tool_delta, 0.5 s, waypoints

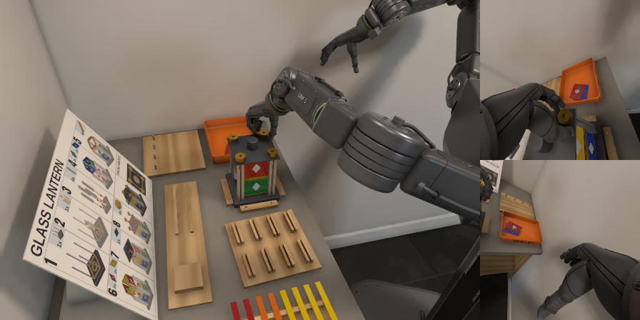R 283 445 961, 0 100 0, -85 0 53, 81, tips 13 -10 103, 18 89 104, 3 90 105, -11 90 102, -24 88 86. L 57 535 758, 0 100 0, 70 0 -71, 35, tips 13 -15 105, 20 -63 106, 5 -63 106, -8 -34 55, -18 -33 50. Base. Camera 695, -1 64 77, 100 1 0

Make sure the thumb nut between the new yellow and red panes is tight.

L496507442500500481499t501500500i500500500m500500500r500500500l500500500 B500500500
